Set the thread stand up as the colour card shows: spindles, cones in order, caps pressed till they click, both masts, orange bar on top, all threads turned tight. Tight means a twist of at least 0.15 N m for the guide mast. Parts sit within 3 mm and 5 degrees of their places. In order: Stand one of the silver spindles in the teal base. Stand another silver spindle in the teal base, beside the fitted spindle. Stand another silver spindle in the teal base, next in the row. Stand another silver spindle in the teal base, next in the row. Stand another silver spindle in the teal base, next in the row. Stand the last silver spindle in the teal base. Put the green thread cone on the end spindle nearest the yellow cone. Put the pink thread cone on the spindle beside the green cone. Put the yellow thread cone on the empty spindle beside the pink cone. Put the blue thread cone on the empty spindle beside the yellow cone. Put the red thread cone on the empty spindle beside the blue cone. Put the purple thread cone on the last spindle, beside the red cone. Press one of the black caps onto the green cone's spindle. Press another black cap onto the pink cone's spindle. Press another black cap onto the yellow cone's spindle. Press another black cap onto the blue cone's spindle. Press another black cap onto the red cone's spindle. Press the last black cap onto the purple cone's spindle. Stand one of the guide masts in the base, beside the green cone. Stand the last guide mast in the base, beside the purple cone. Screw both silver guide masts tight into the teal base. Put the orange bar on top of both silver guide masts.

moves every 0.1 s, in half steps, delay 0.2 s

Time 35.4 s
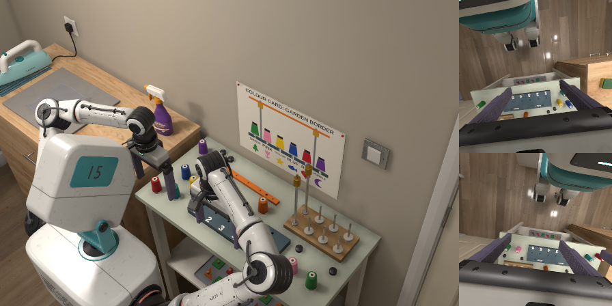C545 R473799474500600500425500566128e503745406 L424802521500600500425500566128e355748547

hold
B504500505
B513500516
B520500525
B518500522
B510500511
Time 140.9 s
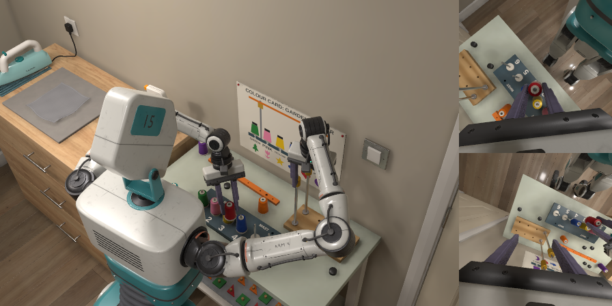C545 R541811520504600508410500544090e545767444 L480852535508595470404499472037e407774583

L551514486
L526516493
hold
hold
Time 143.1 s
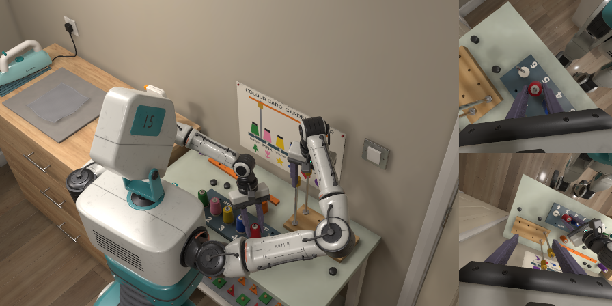C545 R541811520503600508410500544090e545767444 L498875529509595471405500469037e424789574

hold
hold
L500500500500500500512
hold
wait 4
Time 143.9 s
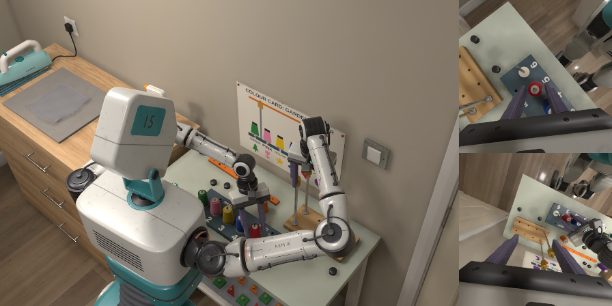C545 R541811520503600508410500544090e545767444 L498875529509595471405500469049e424789574

L500494500
L500476500
L500456500
L500434500
L498428506
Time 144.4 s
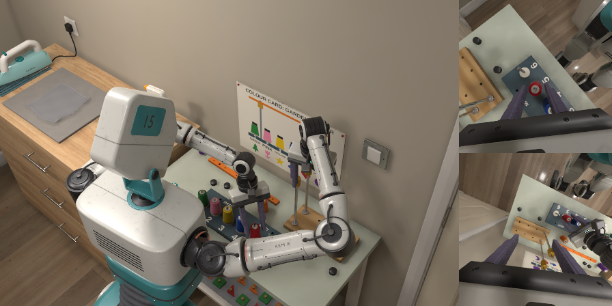C545 R541811520503600508410500544090e545767444 L498872529509595471405500469049e424788574

L489442521504504502500
L478462543509508504509e484468507
L467484571515512506500e478472511
L459500591517516505500e471484518
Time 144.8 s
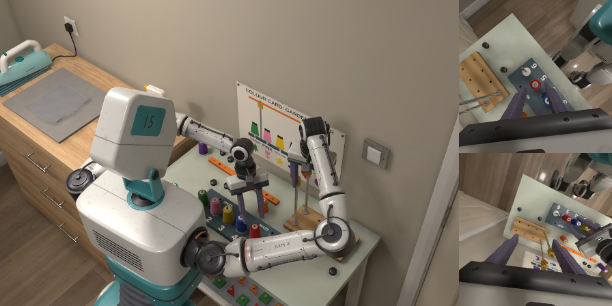C545 R541811520503600508410500544090e545767444 L496858532509596473404500471049e421781575

L457508601520518504500e466486521
L457510601520518504500
L456510598520516504500
L456510598522516505500
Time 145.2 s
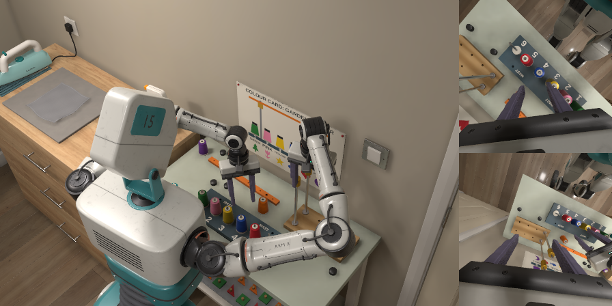C545 R541811520503600508410500544090e545767444 L487858553503599486402501483058e415776579

L457510601523516503500
L457510601521516502500e461488516
L457508599521518502500e462488515
L460508598522518500500e462494515
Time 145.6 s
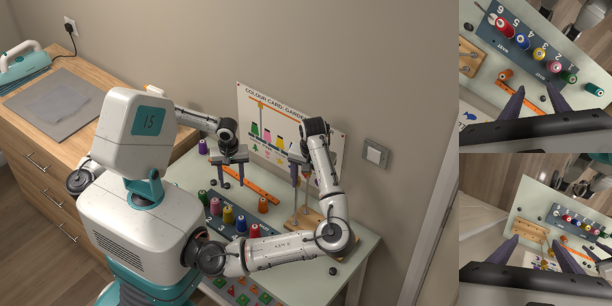C545 R541811520503600508410500544090e545767444 L478860575500600501400500495058e406775584

L460508598522516500500e457496515
L459508600520516499500e455498514
L459508600520516498500e453498513
L460508598520516498500
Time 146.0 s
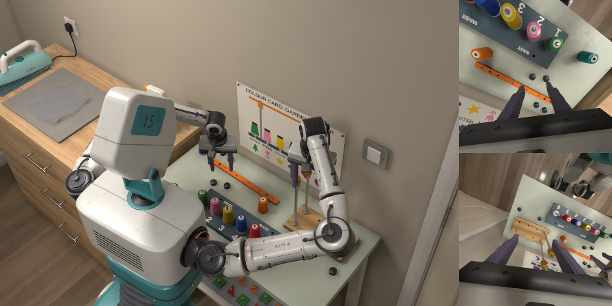C545 R541811520503600508410500544090e545767444 L469862597501599517400500509058e397773587

L460506598521518496500
L460508598521518496500
L462508599521516496500e451508508
L463508597521516496500e452510506
